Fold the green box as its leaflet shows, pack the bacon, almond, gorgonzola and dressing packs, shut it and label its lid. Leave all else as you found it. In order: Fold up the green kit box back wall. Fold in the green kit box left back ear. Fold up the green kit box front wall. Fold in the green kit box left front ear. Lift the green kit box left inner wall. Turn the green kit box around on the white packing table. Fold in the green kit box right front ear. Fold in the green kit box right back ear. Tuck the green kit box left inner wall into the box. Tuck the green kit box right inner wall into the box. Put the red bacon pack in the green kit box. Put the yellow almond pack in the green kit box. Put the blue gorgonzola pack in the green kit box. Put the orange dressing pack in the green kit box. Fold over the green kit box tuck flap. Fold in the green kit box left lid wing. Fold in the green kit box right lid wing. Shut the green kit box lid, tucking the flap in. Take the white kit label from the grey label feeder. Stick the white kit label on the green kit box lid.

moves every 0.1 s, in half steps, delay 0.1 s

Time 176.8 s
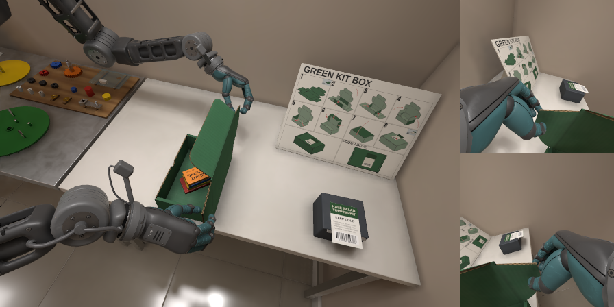C552 R493614304544569557580500439019t515529624i521563626m504564625r487565621e370575248 L512615384513570429402500482018t515470624i521437626m504436625r487438622e398603442

Rt500499500m500501500r500496500 Le497502492
Rt501505499i500496499m500499500r500499500 Lt500499500i500502500r501500500
Rt501512497i500492498m500497499r500499500 Lt500494498i500505498m500503499
Rt500504500i500495500m500495500r500495500 Lt501485495i500510497m500505498r500502500
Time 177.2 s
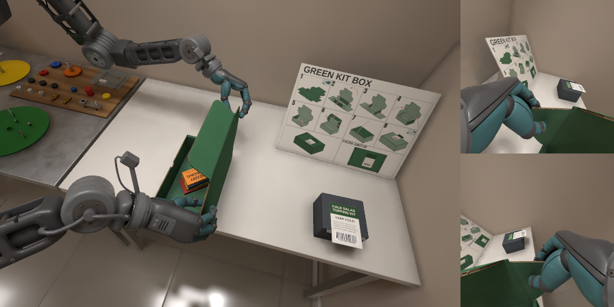C552 R494614307544569557579500439013t515533624i521559625m504562625r487562621e372576251 L511615381513570429402500482013t515468624i521440625m504439625r488439621e397604439

Rt500496501i500497501m500496500r500498500 Lt502477491i499514495m500508497r500503499
Ri500498501m500496501r501500500 Lt502480492i499512496m500507497r500503499
Ri500495500m500496500r500502500 Li499510496m500507497r500503499
Rm500495500 Lt503483492i500511495m500507497
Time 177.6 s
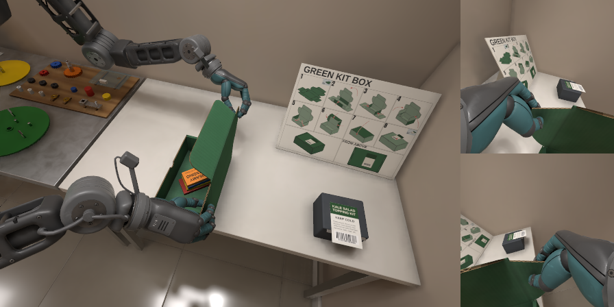C552 R494614306544569557579500439008t515532624i521554626m504556625r488561622e372576251 L511615381513569429402500482000t515459621i520447624m504442624r487440621e397604439

Rt500501500i500498500m500497500r500499500 L500502500500498500500t503482492i500512495m500508497
Rt501512496i499495497m500497498r500498499
Rt502522493i499489495m500495497r500496499 L500500500t503482492m501509497
Rt503527489i499487493m500493496r500496499
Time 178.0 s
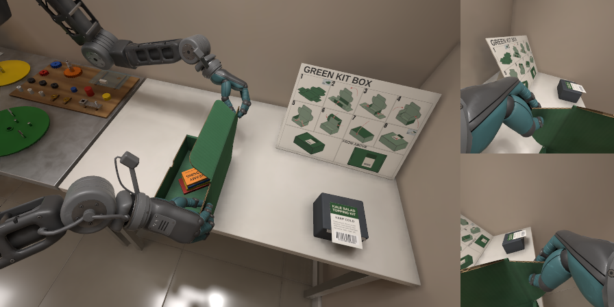C552 R494614306544569557579500439001t515535623i521549625m504554625r488560621e372576251 L511615381514569429402500481000t515459621i521448624m504443625r487442621e397604439

R497500501500502500500t503523490 L498502499500498500500t503480492i499512495
R488502505501512498500t503523490i498486493m501491495r501497499 L488502501498488499500e480506504
R478502509504524497500m501491496r501497499 L477504502496474500500i498513494m500509496e462512501
R471504517504532496500 L469506500494468499500e450514493
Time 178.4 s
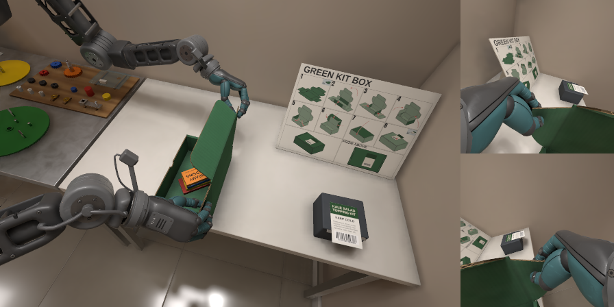C552 R493614307547569555576500435000t515538623i521549624m504553625r488559621e371578251 L510615381518569430403501476000t516458622i522447624m505443625r487442620e396605439

R472506520504534496500i499485493r500497499 L466506496494466499500e447514480
R475508523504534496500 L466508492494466499500e447514471
R478506527504532496500 L468508488494468499500e452512467
R486506524504520497500 L479506487496480498500t504480491i501515494m500510496e470508476
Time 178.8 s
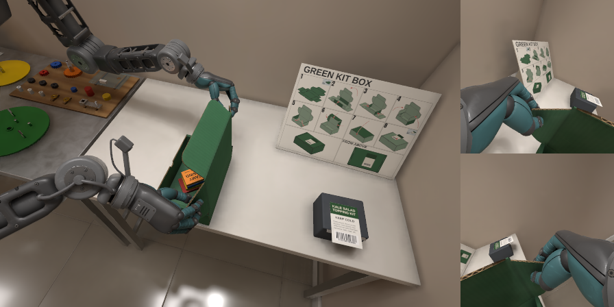C552 R488615309561566544558499419000t514538623i522549625m503554625r488558621e367586258 L505615381536566433412500453000t514458622i518447624m505443625r487441621e385607436

R494504517
hold
Rt504521491i497483492
hold
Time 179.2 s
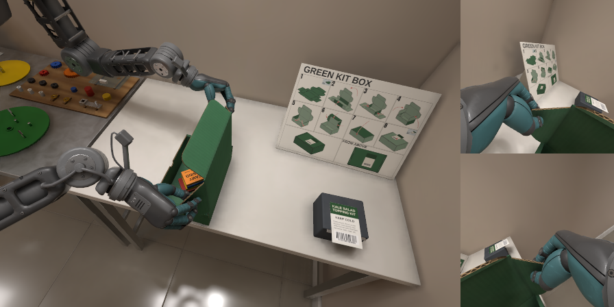C552 R487615310565565540553499415000t515539623i522550625m503553625r488556620e366589261 L503615380541565435415501448000t514458622i518447625m504443625r487442620e382608434

hold
Li501516493r501500501e509496518
Le520492541
Le527490554
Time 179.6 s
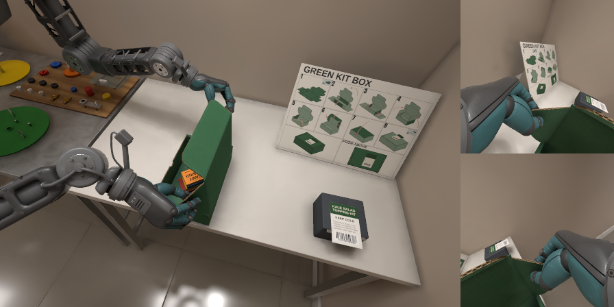C552 R487615310565565540553499415000t515539623i521550625m503553625r488556620e366589261 L503615380540565435415501448000t514459622i517447624m504444625r487441621e382608435

Le529488555
Li503516493r500503499e529486550
hold
hold
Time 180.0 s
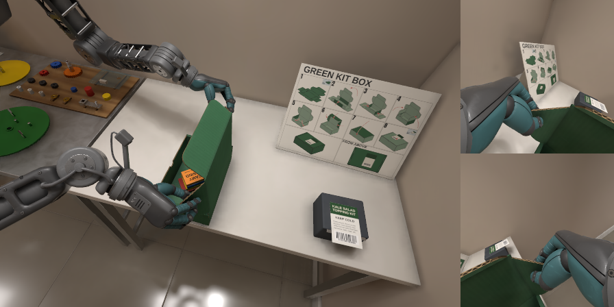C552 R487615310565565540553499415000t515539623i521550625m503553625r488556620e366589261 L503615380540565435415501448000t514459622i517447624m504444625r488441622e387606446

L498506495
L498506495499500502500
hold
R499504511502500501500 L496506494
R493506519503510499500 L487508489497490501500e485508477
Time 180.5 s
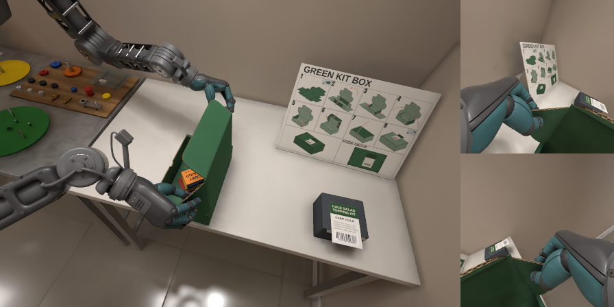C552 R487615310565565540553499415000t515539623i520550625m503553625r488556620e366589261 L503615380541564435415501447000t514459622i517447624m504444625r488441621e388605447

R487508531502522496500 L478510482496476500500e471514459
R482510540503530495500t505520492i499482491m501493496r500499500 L472512475495468497500t505479490i503517492r500502500e470514452
R485510544504532493500 L473512473495466497500e477510453
R490510542503532495500m501496497 L478512469495466497500e485506454
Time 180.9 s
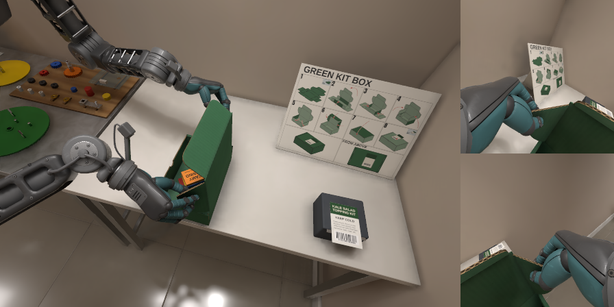C552 R485615313572563531540499408000t516538623i520551626m504551624r488556620e367594268 L500616378550562440423501436000t514459622i517447624m504445625r488443621e384607442

R495508542503532495500 L480510468496468496500m500506497r500503499e495504457
R497510541503532495500t503522491m501497499r500499500 L484508470496468496500e504502460
R497510541503530495500 L485508472496468496500t502478489m500503498e512500463
R490514533500520496500 L481512479496480496500e513498491
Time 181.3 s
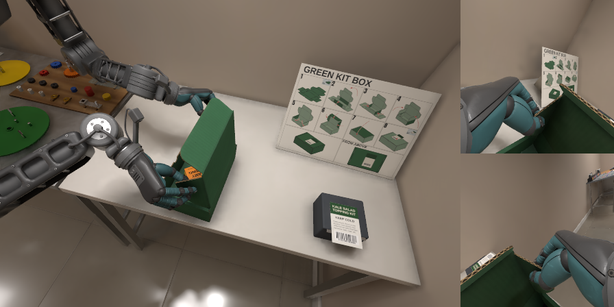C552 R484616318580558514517500401000t516538623i520551625m504550623r488555620e370599282 L497617374565559452440501420000t517460623i517446625m504448624r488445621e382608433

R481522524500506496500 L474520489497492496500e508498524
R470532519502498492500 L467530499496500496500t500478490m500503499r500501500e500498545
R466542519503496490500 L463538502493504492500e485500544
R467546517504496488500 L465542503492504489500e474500534
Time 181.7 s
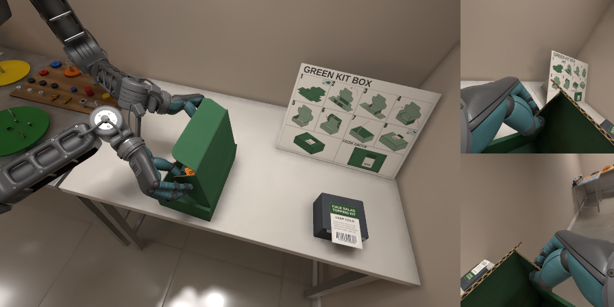C552 R480618322584554506507499400000t517538623i520552626m505551624r488554620e369601287 L493620373573554458450501414000t517459623i517445625m504447624r488446620e383608436

R470548514502496487500 L470542503492504489500
R477544506501496489500t500521491r500499500 L478538504493504492500t499478490i503520491m501501499r500501500
R481540502501498494500 L483532507495504493500e472502511
R491530500502498496500i499478489 L491520504496502496500e477502502
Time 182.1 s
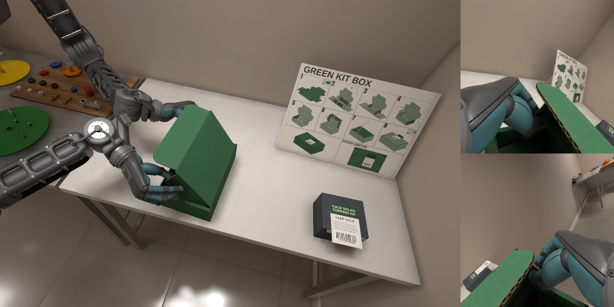C552 R474625323589545506507499400000t518538623i520552626m505551624r488554620e362603286 L487627374576546455449500414000t517459623i517445625m504448624r488447620e378608442

R496520500 Li500518492r500501500
hold
Rt498521491i498479490m500498499r500499500
Ri498480491 Lt497479489r500501500
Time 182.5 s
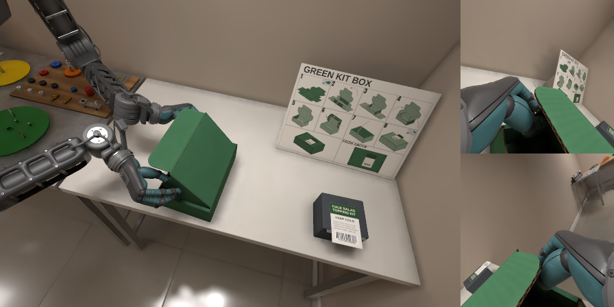C552 R473627323590542506507500400000t518538623i521552626m505551624r488553620e360604286 L485629375578544454449500414000t517459623i521445625m504447624r488448620e374608442

Lt497482492i499515494m500501500
Ri498479490r500499500 Lt499492497i500507498
Lt500501500i500499500m500499500r500499500
Lt500503500i500497500m500497500r500496500
Lt500504500i500496500m500495500r500494500
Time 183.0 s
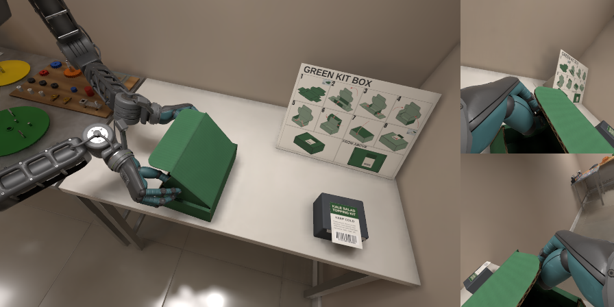C552 R473627323590542506507500400000t518538624i521552626m505551624r488552620e360604286 L485629375577544454449500414000t517460623i521444626m504447624r488449620e374608442

Rt497522490i498479489r500499500 Lt499511501i500490500m500489501r500491500
Li500491499r500491501
Lt498507501i501492499m500493501r500491501
Rm499499500r500499500 Lt499503500m500496500r500494501
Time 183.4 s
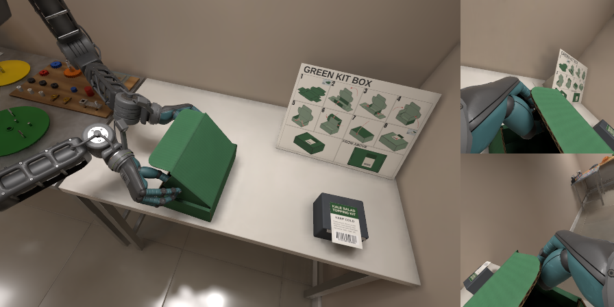C552 R473627323590542507507500400000t518537624i521551625m505550624r488551620e361604286 L485629375577544454449500414019t517469624i521434626m504437625r488440620e375608442

Li501500500
L499500502t499503500i500501500m500497500r500496500
L480502526r500497500
L461502556t500506500i499498500m499495500r500495500
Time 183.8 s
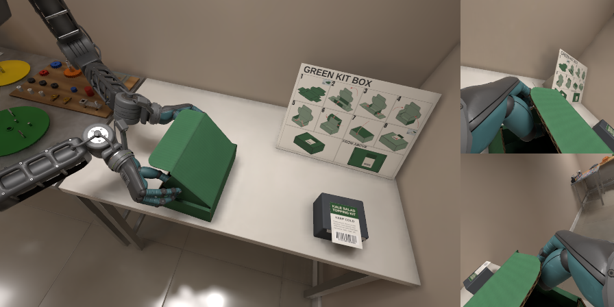C552 R473627323590543507507500400000t518537624i521551625m504550624r488550620e361604286 L485629375577544454448500414026t515472624i522430625m504432625r488433621e375608442

L463492587508492502500t500514500i500488500m500487500r500488500
L487474598518486504500i500488500r500488500e479486550
L503460571531490509500m500493500r500491500e504490533
L501456534546500516500m500498500e521496515
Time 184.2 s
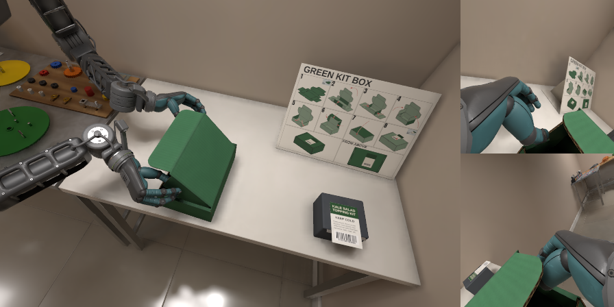C552 R473627323590543507507500400000t517537624i521551625m504550624r488550620e361604286 L480627390578547460452504412048t515484624i521421625m504421625r488422622e368606452

Rt496522490r500499500 L497456505554506518500e531500500
L494458495557508520500e537502494
L494460490556510521500
L495460488555512521500
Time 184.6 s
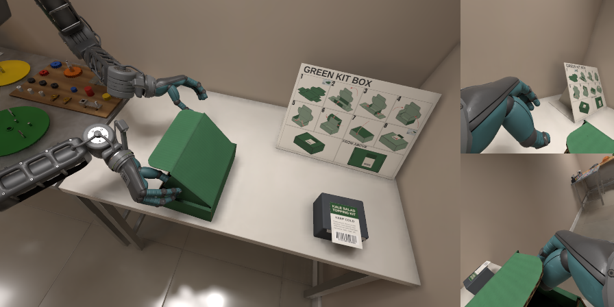C552 R473627323590543507507500400000t517537623i521551625m504550624r488549620e361604286 L479619395571567479448529419053t515487624i521419625m504419625r488419622e373605454

L496460487555514521500
L496462487555514521500
L495464479552518526500e551496483
L496466473546522529500e554494482
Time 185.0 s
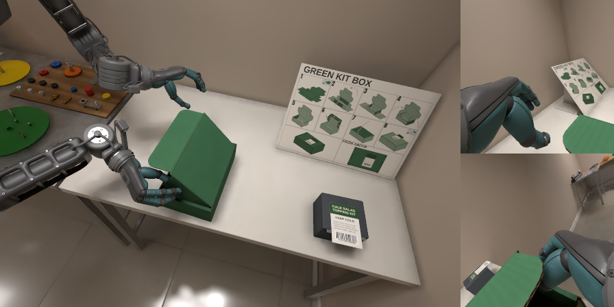C552 R473627323590543507507500400000t517537623i521551625m504550624r488549620e361604286 L478611393559581502436548440054t515487624i521419625m504419625r488419622e382605450

L497468465537530534500
L498474454528534538500
L498480445517538542500
L501486440507538544500
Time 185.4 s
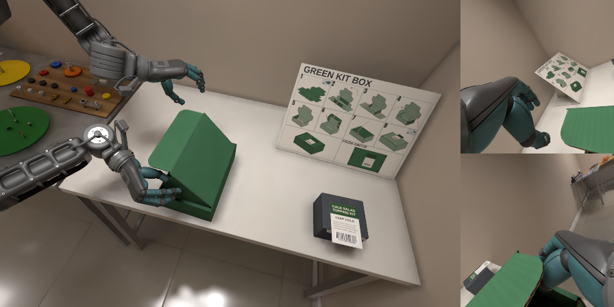C552 R473627323590543507507500400000t517537623i521551625m504550624r488549620e361603286 L477605387541590516416544468054t515487624i521419625m504419625r488419622e393604446

L502490438499538547500
L504494435495538547500e556484454
L505498431495538547500e572472464
Rt495523490i497479489m501500500r500499500 L509500428495538547500e584460470
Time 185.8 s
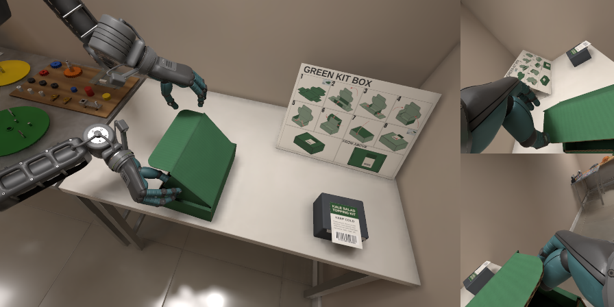C552 R473627323590543507507500400000t517537623i521550625m504550624r488549620e361604286 L476603373514599510401515495054t515487624i521419625m504419625r488419622e402602436

L510506418495540547500e589448470
L511514411495538547500e589442470
L510530431496528536500e564452483
L507544459496516521500e534472499
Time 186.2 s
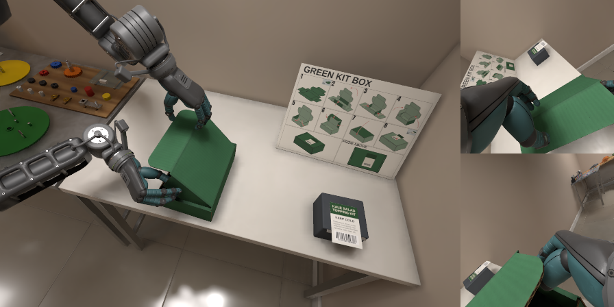C552 R473627323590543507507500400000t516537623i522550625m505551625r488548620e361604286 L477604357483598508404482522054t515487624i521419625m504419625r488419622e420592429

L501540485498506508500e512490508
hold
hold
L499502502
